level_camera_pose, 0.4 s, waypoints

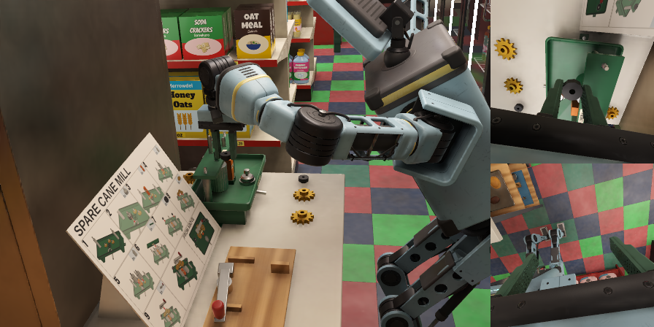R 273 442 1766, 0 100 0, 18 0 98, 110. L -85 565 1232, 1 100 0, -95 1 30, 29. Base. Camera 741, -3 44 90, 100 7 0
R568611692500600500518500598110 L479641558501600500405501530029 B500500500

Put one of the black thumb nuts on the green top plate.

L465641550500600500405500530000
